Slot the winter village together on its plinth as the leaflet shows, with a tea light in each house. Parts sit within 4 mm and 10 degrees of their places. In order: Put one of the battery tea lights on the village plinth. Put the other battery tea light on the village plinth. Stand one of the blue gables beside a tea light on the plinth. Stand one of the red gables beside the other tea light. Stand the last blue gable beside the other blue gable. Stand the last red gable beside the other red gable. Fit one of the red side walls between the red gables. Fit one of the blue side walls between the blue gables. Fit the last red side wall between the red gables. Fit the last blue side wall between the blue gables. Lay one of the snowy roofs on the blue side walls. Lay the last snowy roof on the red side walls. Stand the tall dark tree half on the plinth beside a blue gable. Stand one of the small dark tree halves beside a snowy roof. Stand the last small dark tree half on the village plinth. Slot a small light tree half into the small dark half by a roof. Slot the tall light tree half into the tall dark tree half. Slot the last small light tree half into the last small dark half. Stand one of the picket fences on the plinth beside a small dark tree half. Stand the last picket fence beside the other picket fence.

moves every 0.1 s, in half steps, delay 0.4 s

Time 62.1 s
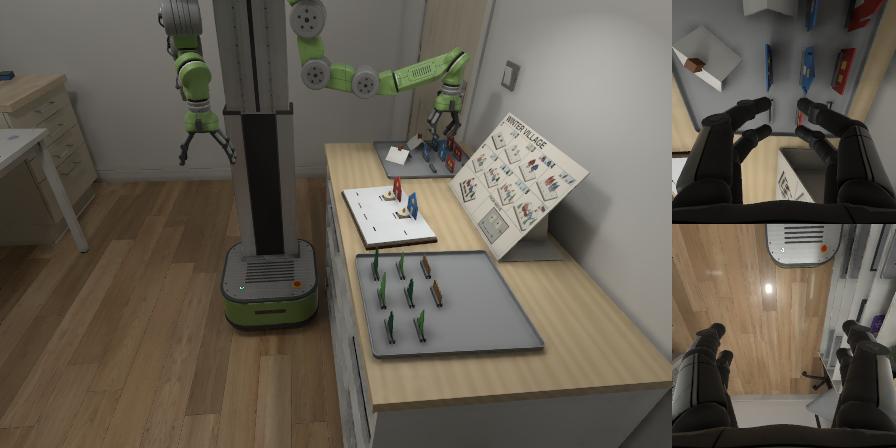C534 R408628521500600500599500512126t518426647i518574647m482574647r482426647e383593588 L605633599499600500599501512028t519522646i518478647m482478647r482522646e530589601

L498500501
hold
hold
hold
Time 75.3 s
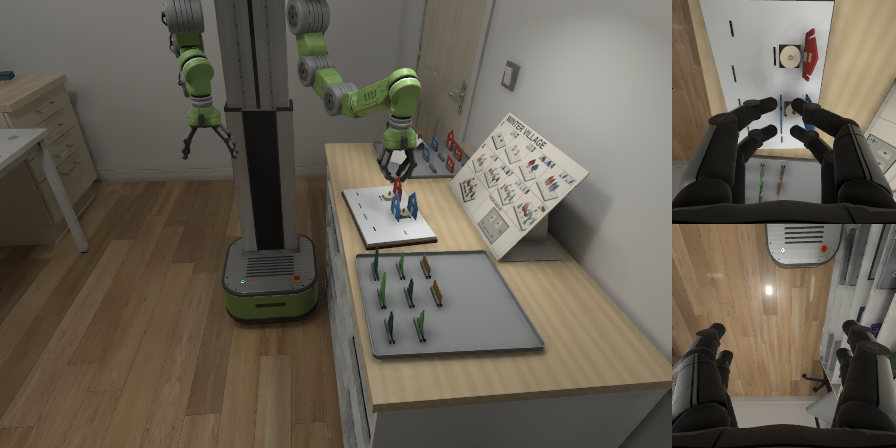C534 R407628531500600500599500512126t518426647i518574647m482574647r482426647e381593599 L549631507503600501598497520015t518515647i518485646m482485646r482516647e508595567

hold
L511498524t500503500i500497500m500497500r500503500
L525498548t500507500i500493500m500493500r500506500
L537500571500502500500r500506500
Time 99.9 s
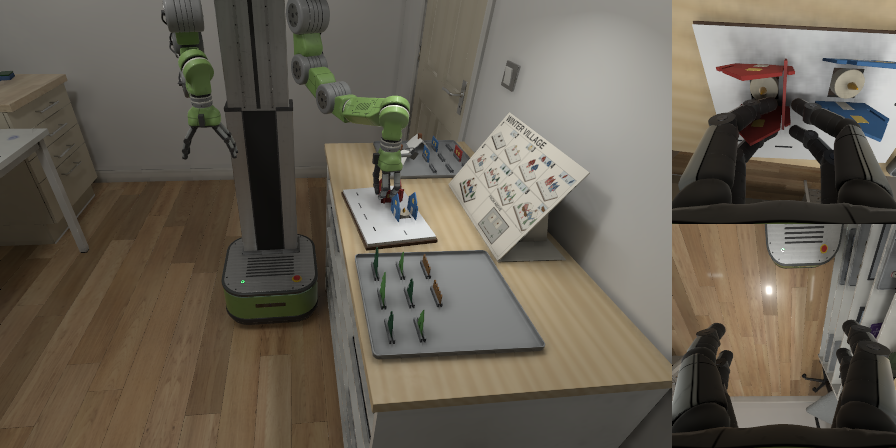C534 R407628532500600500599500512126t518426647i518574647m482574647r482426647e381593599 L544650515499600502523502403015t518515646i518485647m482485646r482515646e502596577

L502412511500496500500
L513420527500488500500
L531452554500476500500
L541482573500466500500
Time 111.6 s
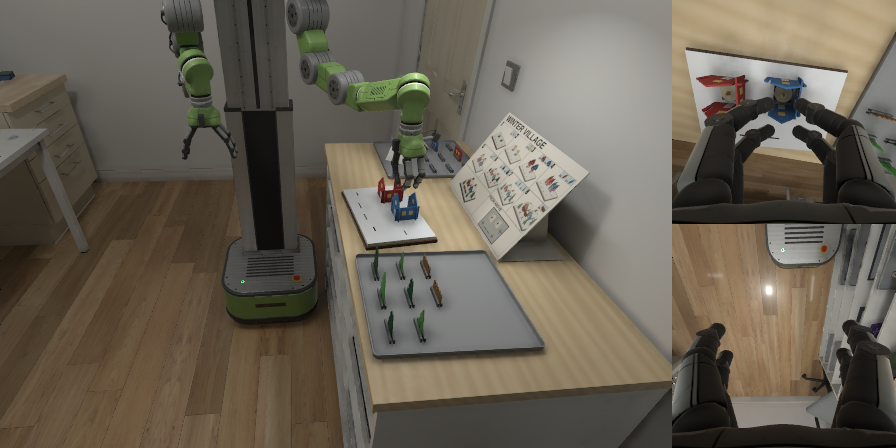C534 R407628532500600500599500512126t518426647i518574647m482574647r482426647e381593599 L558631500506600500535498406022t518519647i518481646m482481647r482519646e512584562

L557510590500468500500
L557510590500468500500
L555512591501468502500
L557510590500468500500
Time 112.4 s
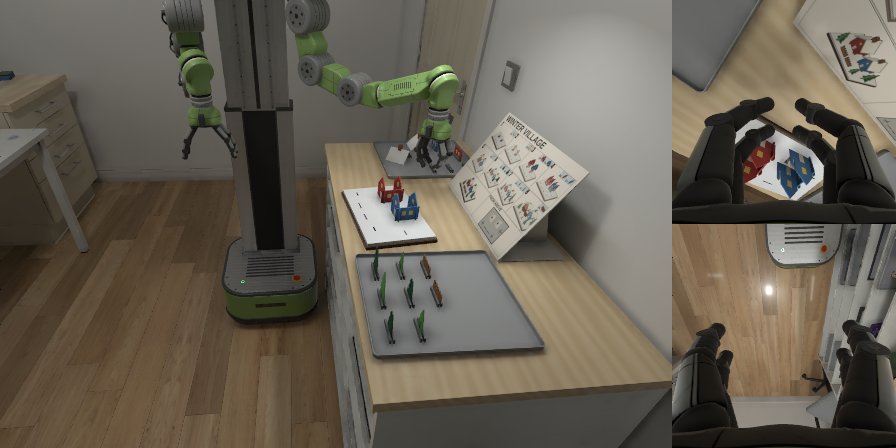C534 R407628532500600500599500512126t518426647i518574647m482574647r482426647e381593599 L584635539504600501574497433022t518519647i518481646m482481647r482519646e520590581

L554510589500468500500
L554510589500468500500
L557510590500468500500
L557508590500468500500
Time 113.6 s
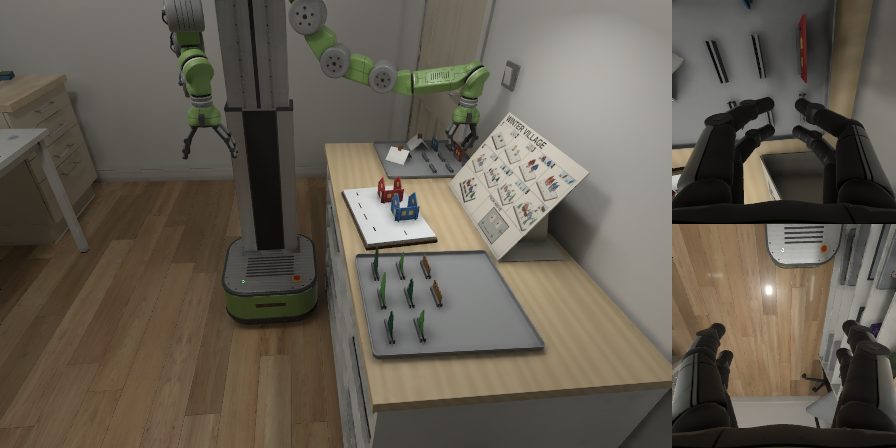C534 R407628532500600500599500512126t518426647i518574647m482574647r482426647e381593599 L622643595500600500600500500022t518519647i518481646m482481647r482519646e544585604

L501502504501498497500
hold
hold
L498514501t500497500i500502500m500503500r500499500
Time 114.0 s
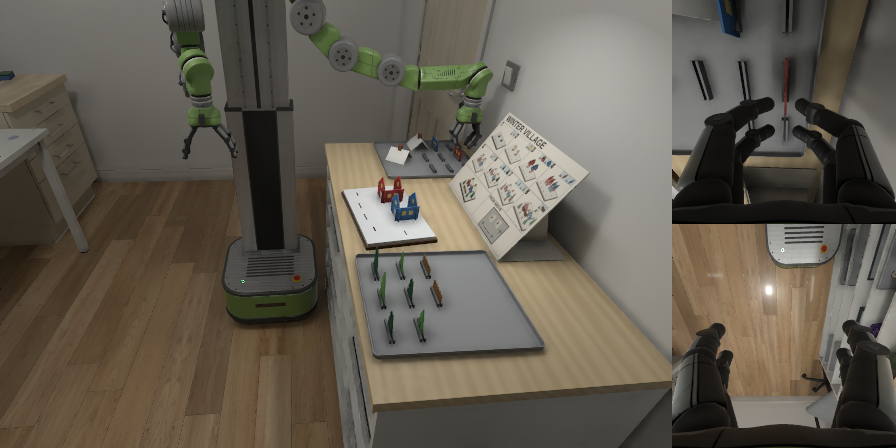C534 R407628532500600500599500512126t518426647i518574647m482574647r482426647e381593599 L627646604499600500599501510022t518519647i518481646m482481647r482519646e550580608

L497532499t500495500i500504500m500505500r500496500
L497534499i500504500m500505500
L497526499t500495500i500504500m500505500
L498512501t500495500i500504500m500505500r500496500
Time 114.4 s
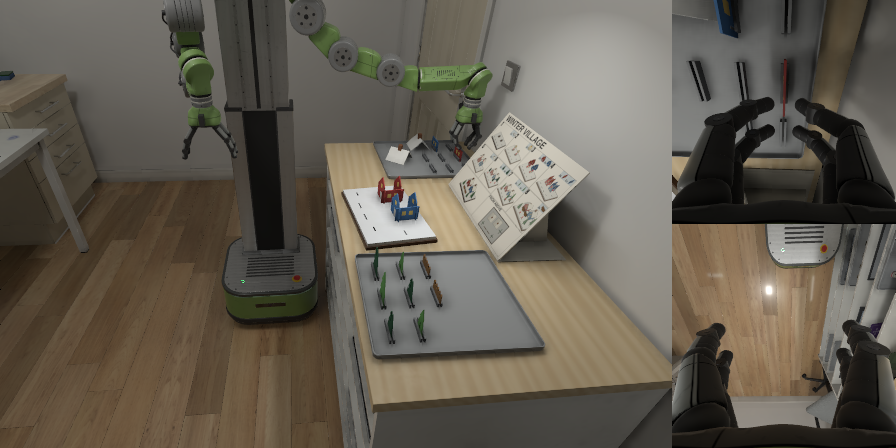C534 R407628532500600500599500512126t518426647i518574647m482574647r482426647e381593599 L628646604500600500599500511022t518519647i518481646m482481647r482519646e550580609

Lt500495500i500504500m500505500
Lt500495500i500505500m500505500r500496501
Lt500495500i500505500m500505500r500496500
Lt500495500i500505500m500505500r500496500
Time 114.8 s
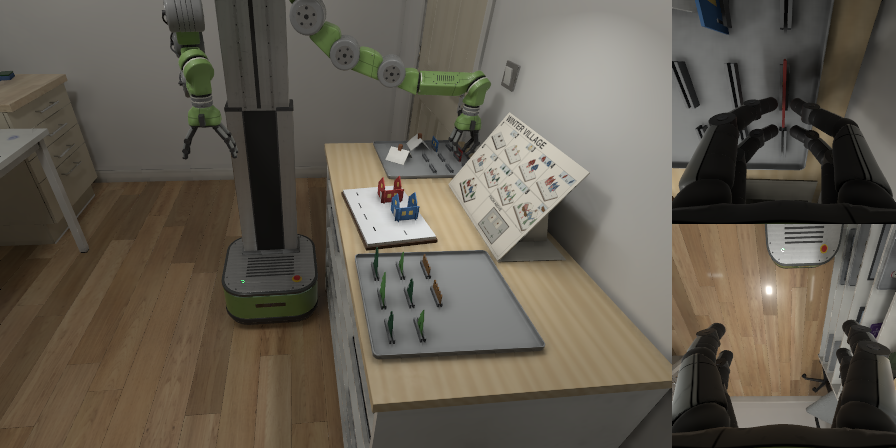C534 R407628532500600500599500512126t518426647i518574647m482574647r482426647e381593599 L628653604500600500599500511012t518513647i518485646m482487647r482515646e551581608

Li500505500m500505500r500495500
Lt501500500i500500499r500495500
Li500500499r500495500
L496498501t500493497i500510496m500509496r500492496
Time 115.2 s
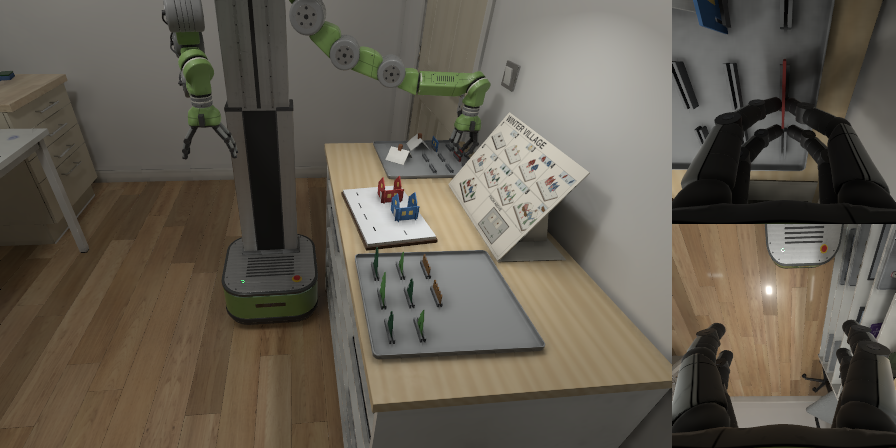C534 R407628532500600500599500512126t518426647i518574647m482574647r482426647e381593599 L628653604500600500599500511002t518508647i518490647m482492647r482511647e551581608

L497486502t500483492i500524489m500523487r500479488
L496472501500502500500t500475485i500535479m500534476r500468478
L489456495500504500500t500474484i500536477m500535475r500467477
L477450484500510500500
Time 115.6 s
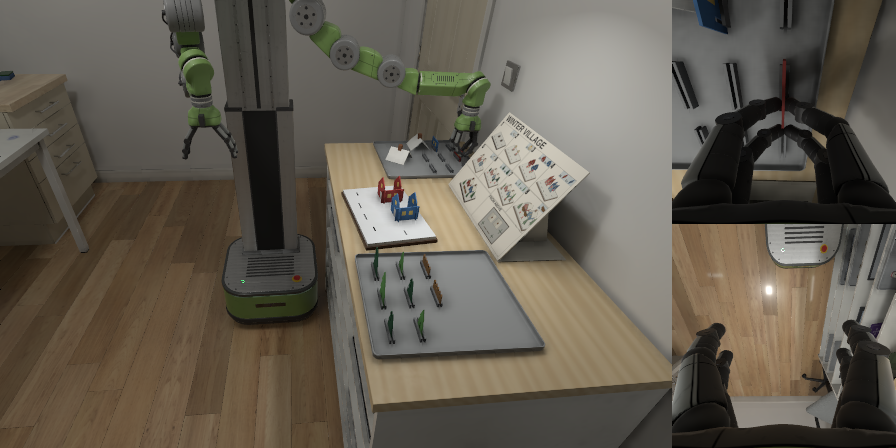C534 R407628532500600500599500512126t518426647i518574647m482574647r482426647e381593599 L628653604500600500599500511002t519507647i518490647m482494648r482508647e551581608

L454460463500520500500
L431474442501532502500
L422482432501536502500
L421482430499538503500
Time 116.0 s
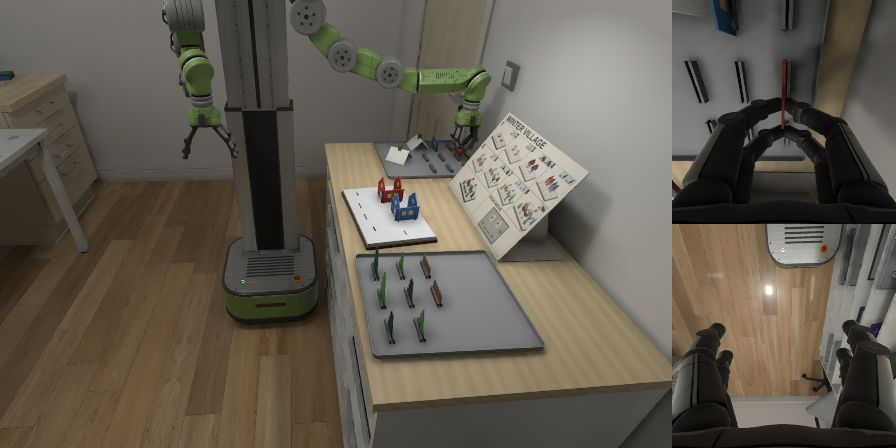C534 R407628532500600500599500512126t518426647i518574647m482574647r482426647e381593599 L626647603500600500600500508000t519505646i518493646m482496646r482506645e549582608

L419484431499538503500
L419484431499538503500
L419484431499540503500
L419484431499540503500
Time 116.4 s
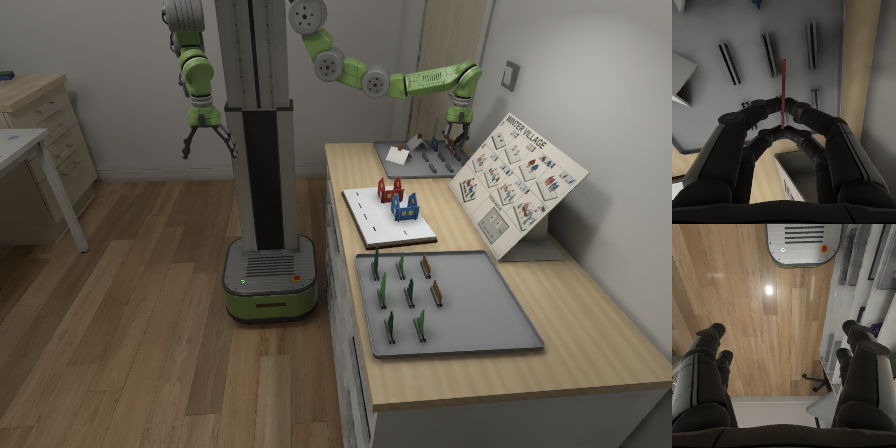C534 R407628532500600500599500512126t518426647i518574647m482574647r482426647e381593599 L613641591501600500599499486000t518505646i518493646m482496646r482506645e538589604

L418484430499538503500
L419484428501538502500
L421484430501538502500
L419484431499538503500
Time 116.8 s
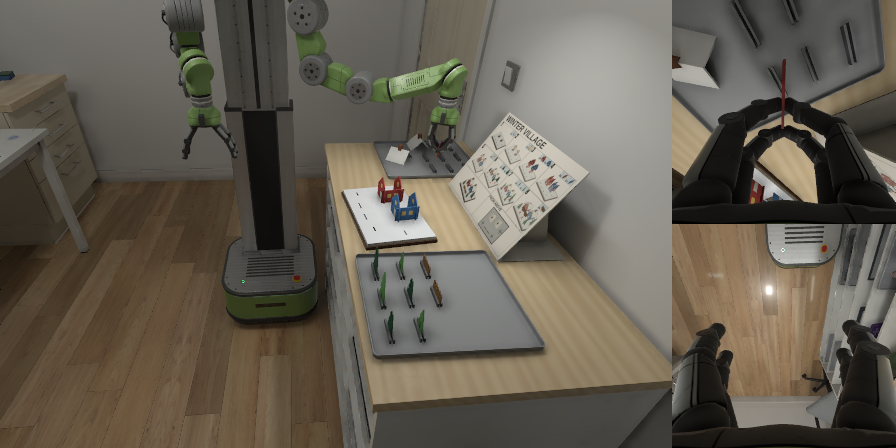C534 R407628532500600500599500512126t518426647i518574647m482574647r482426647e381593599 L595638576500600500591500458000t518505646i518493646m482496646r482506645e525593599

L419484431499538503500
L419484431498538501500
L419484431498538501500
L422484432499538503500
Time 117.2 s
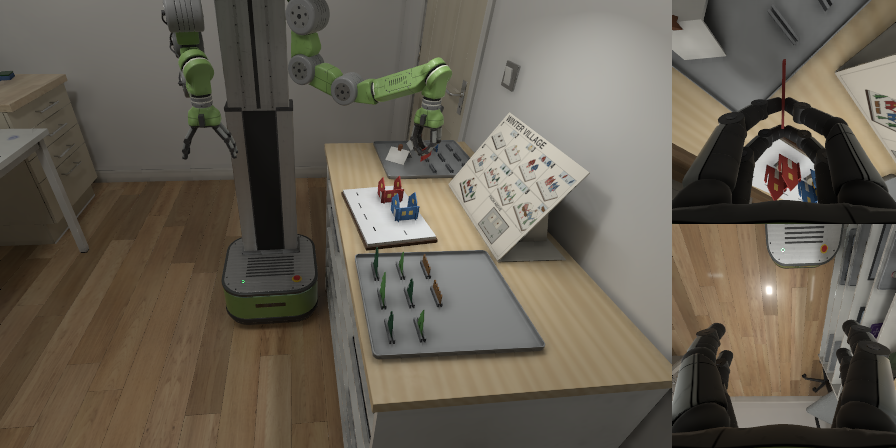C534 R407628532500600500599500512126t518426647i518574647m482574647r482426647e381593599 L578634560500600501575500434000t518505646i518493646m482496646r482506645e514594595

L422484432499538503500
L423486434499538503500
L431496442498534501500
L442506452498526501500
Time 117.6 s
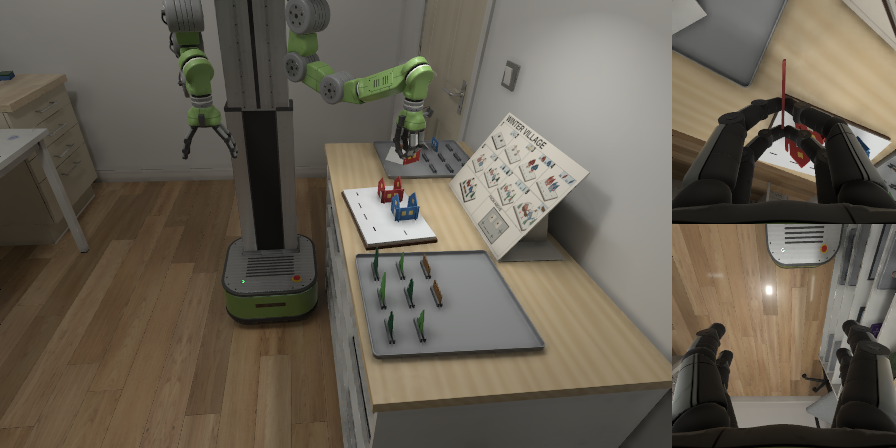C534 R407628532500600500599500512126t518426647i518574647m482574647r482426647e381593599 L561631545500600501554500416000t518505646i518493646m482496646r482506645e505592592

L458516465498518501500
L475520480498512501500i501535477
L488514493i501535477
Li501535477
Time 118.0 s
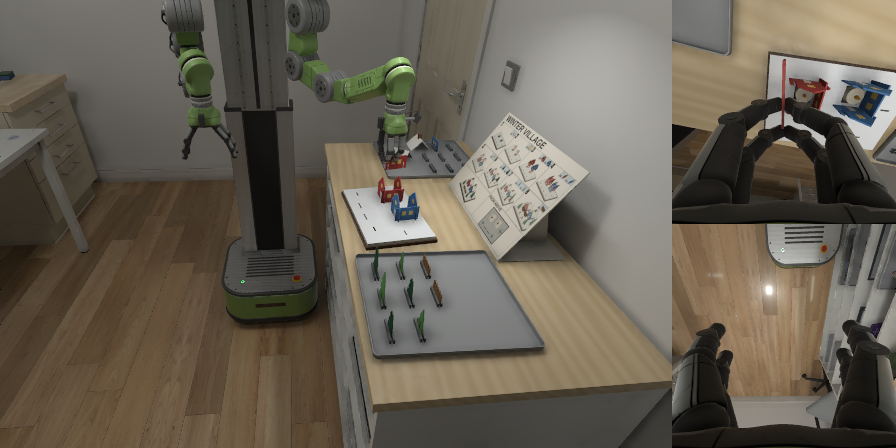C534 R407628532500600500599500512126t518426647i518574647m482574647r482426647e381593599 L545630531500600501529501404000t518505646i518493646m482496646r482506645e500590588

L499500503500500500500i501535477
Li501535477
L498500501i501535477
L498510501i502535477
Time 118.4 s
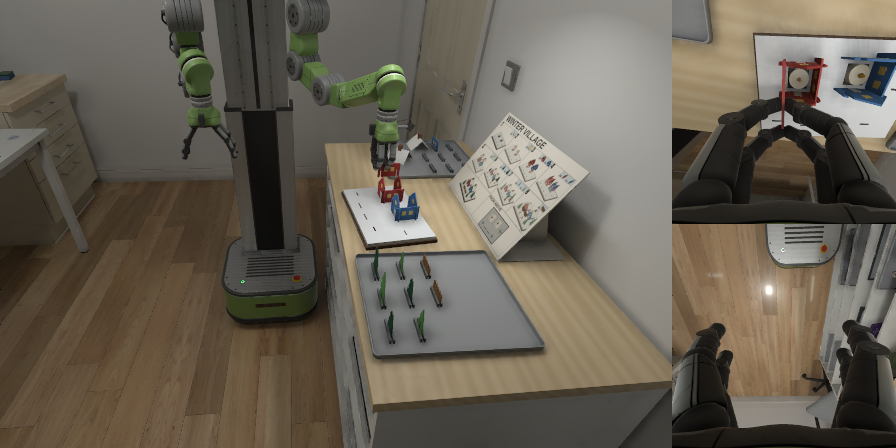C534 R407628532500600500599500512126t518426647i518574647m482574647r482426647e381593599 L541633527499600501522501403000t518505646i518493646m482496646r482506645e498593587

L498520501501500497500i502535477
L498520501i502535477
L499514503i502535477
L499516503i502535477
L497520502i502535477
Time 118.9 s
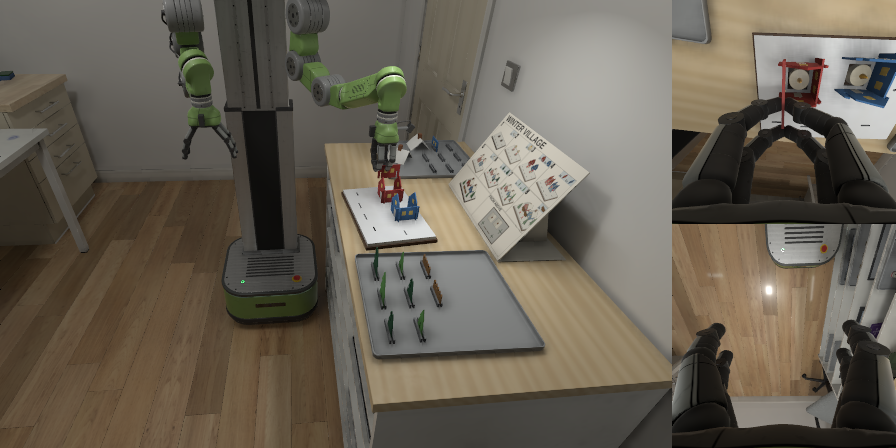C534 R407628532500600500599500512126t518426647i518574647m482574647r482426647e381593599 L541635527499600501522501402000t518505646i518493646m482496646r482506645e498593587

L497522502i502535477
L499524503i502535477
L500518500i502535477
L498514501i502535477
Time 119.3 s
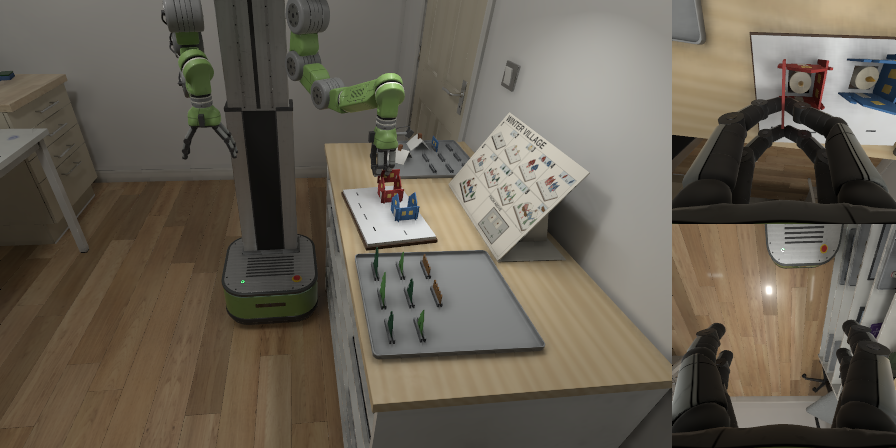C534 R407628532500600500599500512126t518426647i518574647m482574647r482426647e381593599 L541639527500600501522501402000t518505646i518493646m482496646r482506645e497596587

L498520501t499475484i502535477
L499526503i502535477
L499522503i502535477
L499514503i502535477
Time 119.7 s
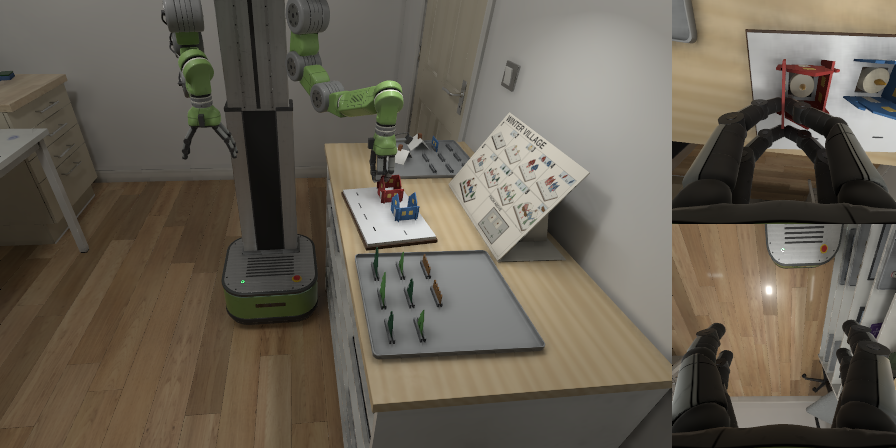C534 R407628532500600500599500512126t518426647i518574647m482574647r482426647e381593599 L541644527500600501522501402000t518505646i518493646m482496646r482506645e497599587

L498506501i502535477
Li502535477
Li502535477
Li502535477
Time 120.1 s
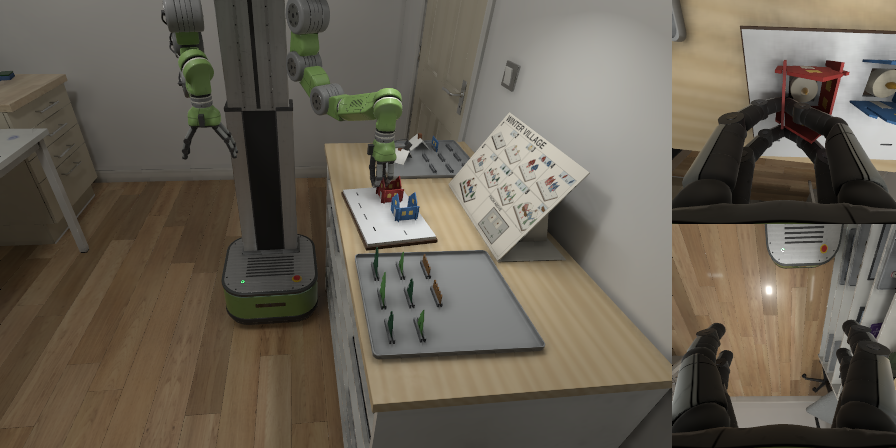C534 R407628532500600500599500512126t518426647i518574647m482574647r482426647e381593599 L541649527500600501522501402000t518505646i518493646m482496646r482506645e497601588

Lt500481489i502527484m500527483r500475485
Lt500493497i501510496m500510496r500491496
Lt500501500i500499500m500499500r500501500
Lt500501500i500499500m500499500r500501500
Lt500502500i500499500m500498500r500501500
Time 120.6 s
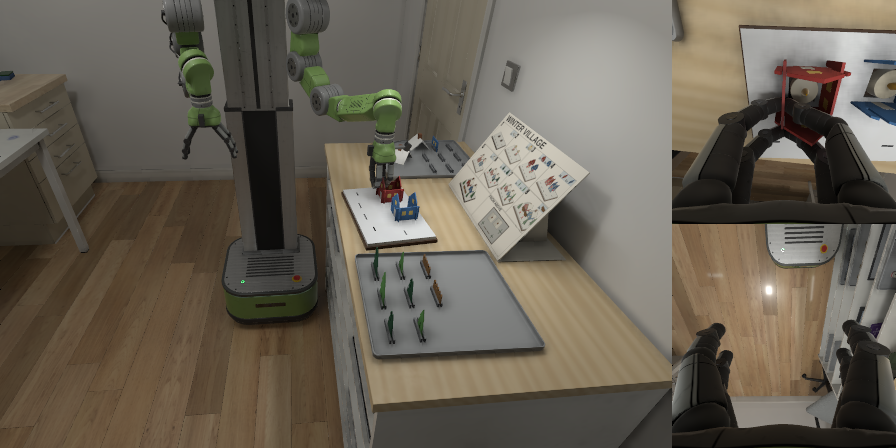C534 R407628532500600500599500512126t518426647i518574647m482574647r482426647e381593599 L541650527500600501522501402000t518505646i518492646m482496646r482506646e496602588

Lt500502499i500498499m500498499r500501499
Lt500506500i500495500m500494500r500505500
Lt500508500i500492500m500491500r500507500
Li500495500r500506501
Li500498500
hold
L499496503
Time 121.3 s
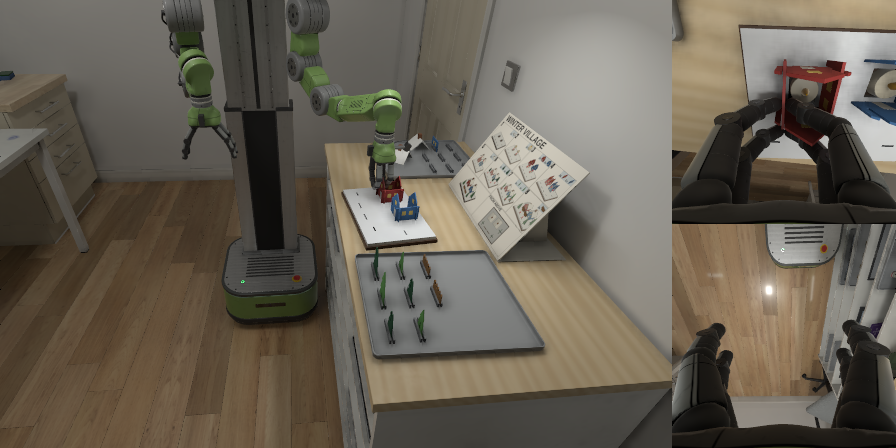C534 R407628532500600500599500512126t518426647i518574647m482574647r482426647e381593599 L541650527500600501522501402004t518509646i518489646m482492646r482509646e496602588

L499492503
L498472501
L499448503
L501422509500498500500
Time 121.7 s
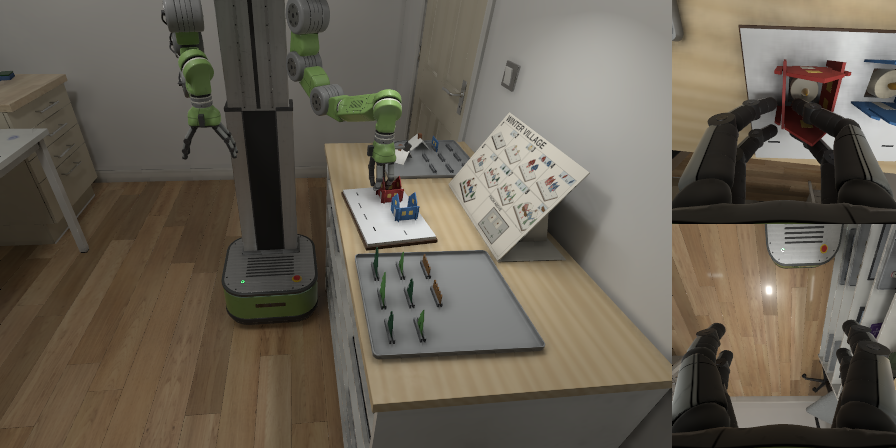C534 R407628532500600500599500512126t518426647i518574647m482574647r482426647e381593599 L541650527500600501522501402016t518516647i518484646m482485647r482515646e496602588

L509412518500494500500
L529440548500482500500
L551480577500468500500
L559504590501462502500
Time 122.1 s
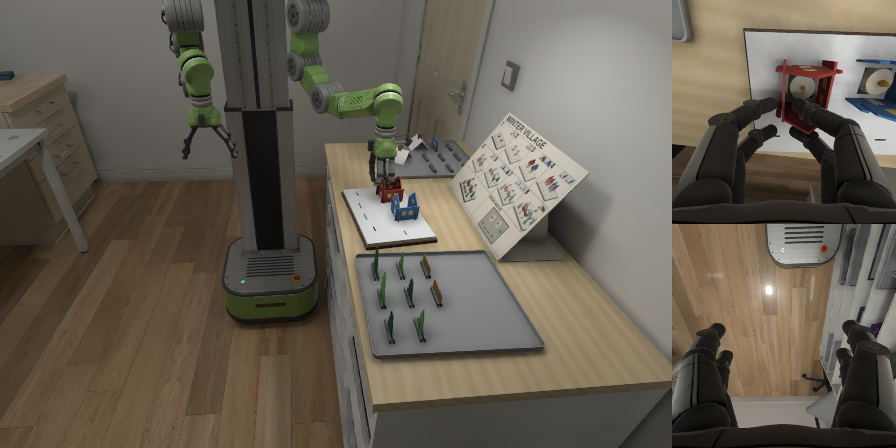C534 R407628532500600500599500512126t518426647i518574647m482574647r482426647e381593599 L541644527500600501522501402016t518516647i518484646m482484647r482515646e497599588

L562510591500462500500
L560512592502462499500
L559510590502462499500
L559510590502462499500
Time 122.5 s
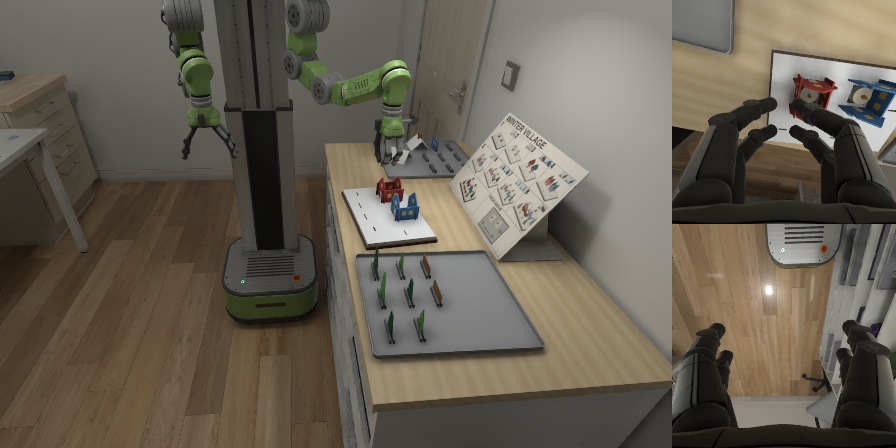C534 R407628532500600500599500512126t518426647i518574647m482574647r482426647e381593599 L547632537500600500535500406016t518516647i518484646m482484647r482515646e498593591

L559510590502462499500
L559510590502462499500
L558510591502462499500
L560510592501462497500
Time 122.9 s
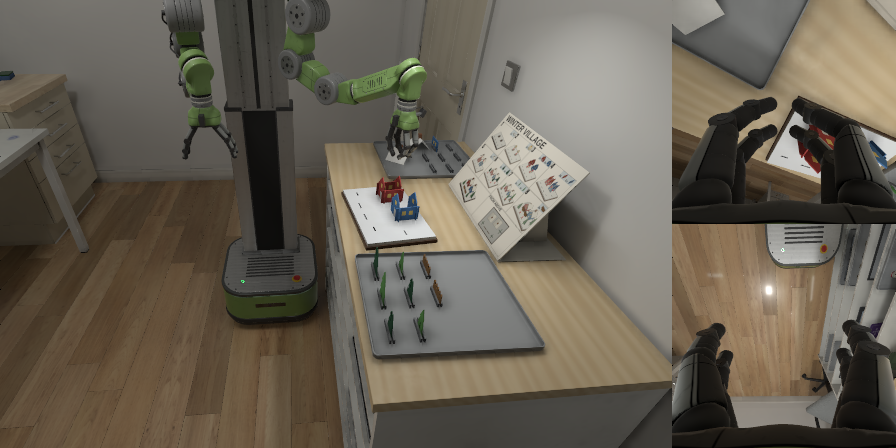C534 R407628532500600500599500512126t518426647i518574647m482574647r482426647e381593599 L561634556500600500560500420016t518516647i518484646m482484647r482515646e500595598

L560510592501464497500
L559510590500464500500
L558510591502462499500
L558510591501462497500
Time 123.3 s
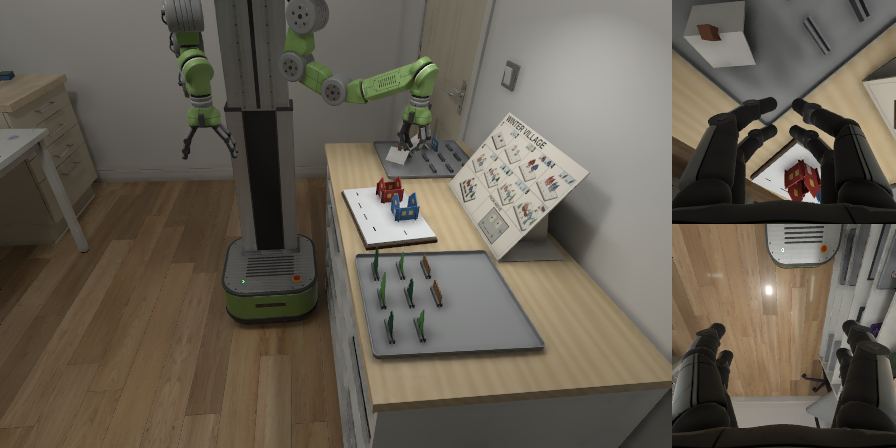C534 R407628532500600500599500512126t518426647i518574647m482574647r482426647e381593599 L574637576499600501581501441016t518516647i518484646m482484647r482515646e506596602

L558510589501462497500
L558510589501462497500
L558508589501464497500
L553508580502468499500
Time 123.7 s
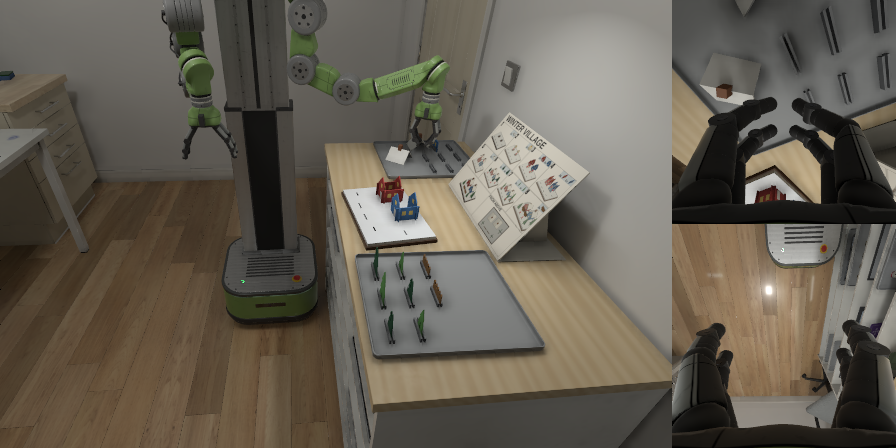C534 R407628532500600500599500512126t518426647i518574647m482574647r482426647e381593599 L588640595499600500594501466016t518516647i518484646m482484647r482515646e515597607

L544510567502472499500
L529514548501480497500
L517514530501486497500
L506508513
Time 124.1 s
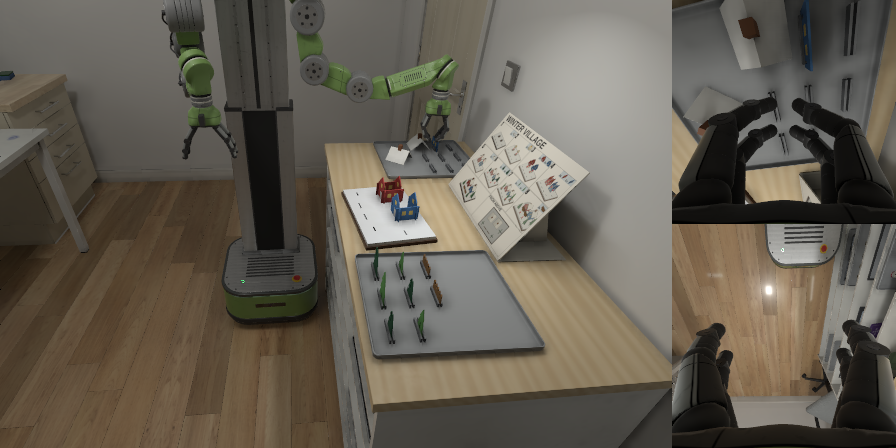C534 R407628532500600500599500512126t518426647i518574647m482574647r482426647e381593599 L601642615500600500600500493016t518516647i518484646m482484647r482515646e526596613

L502500503
hold
hold
hold
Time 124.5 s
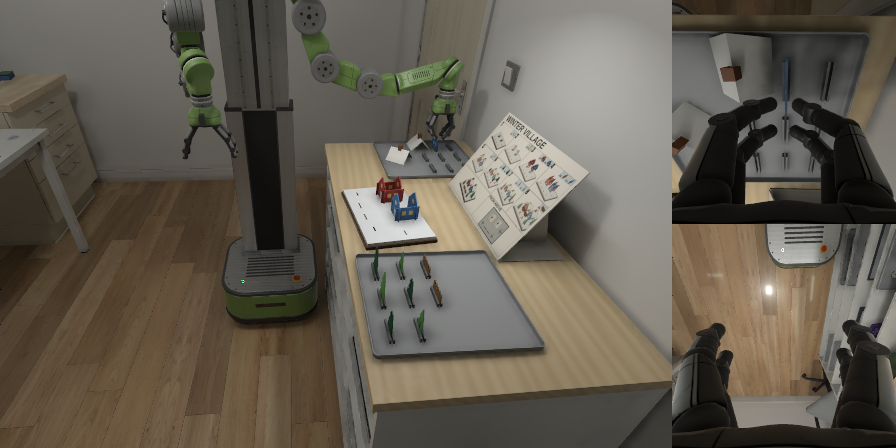C534 R407628532500600500599500512126t518426647i518574647m482574647r482426647e381593599 L609646626499600500600501510016t518516647i518484646m482484647r482515647e533594618

hold
L497518499
L496534498
L499534498
L500526500
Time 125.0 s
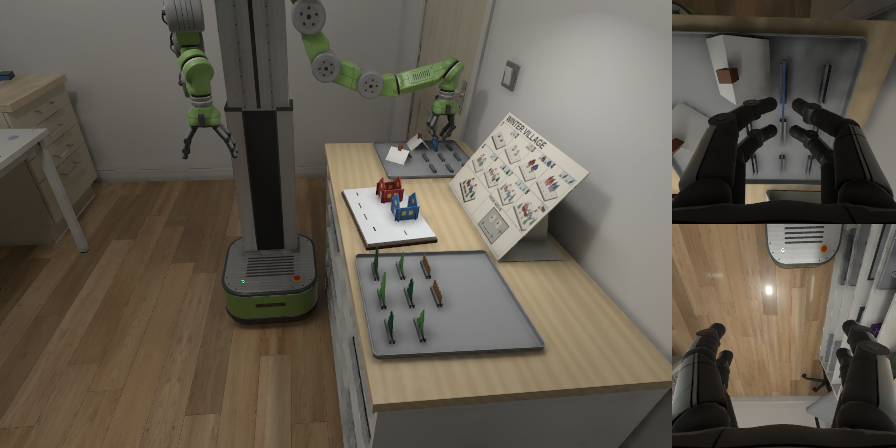C534 R407628532500600500599500512126t518426647i518574647m482574647r482426647e381593599 L609646626500600500599500510016t518516647i518484646m482484647r482515646e533594618

L498514501
hold
hold
Lt501497500i500502500m500503500r500497500
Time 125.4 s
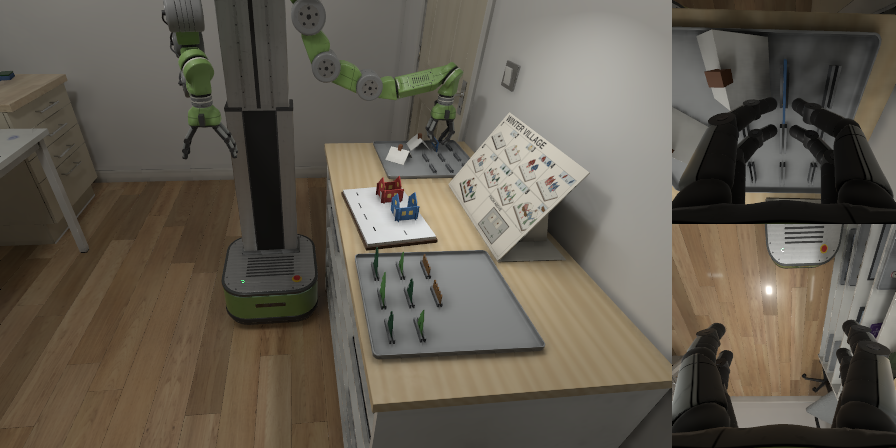C534 R407628532500600500599500512126t518426647i518574647m482574647r482426647e381593599 L609651626500600500599500510016t518516647i518484646m482484647r482515646e533596618

Lt501495500i500505500m500506500r500495500
hold
Lt500495500i500505500m500506500r500495500
Lt500495500i500505500m500506500r500495500
Lt500495500i500505500m500506500r500495500
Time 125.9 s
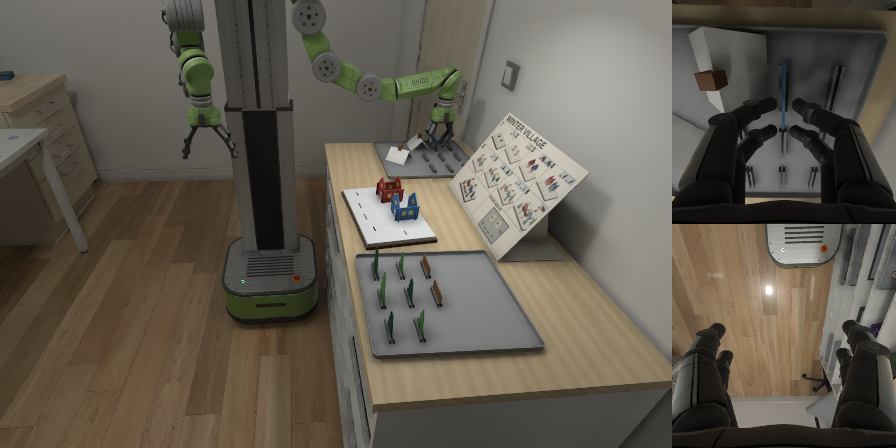C534 R407628532500600500599500512126t518426647i518574647m482574647r482426647e381593599 L609653626500600500599500510015t518515647i518485646m482485647r482515647e532597618

Lt500495500i500505500r500495500
Lt500496498i500507497m500507497r500494497
Lt500487492i500520489m500520488r500480489
Lt500478486i500532479m500532478r500469479
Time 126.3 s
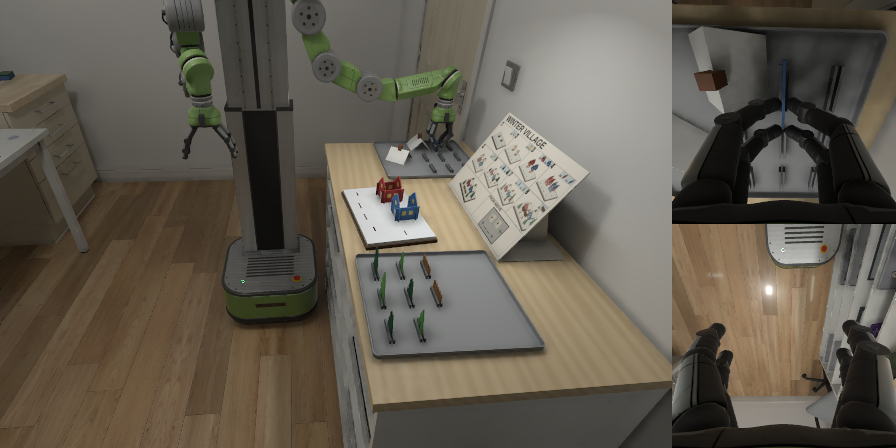C534 R407628532500600500599500512126t518426647i518574647m482574647r482426647e381593599 L609653626500600500599500510003t519509647i518490647m482491647r482509647e532597618

Lt500476485i500534477m500534476r500467477
L497496499r500467477
L497486499
L497474499
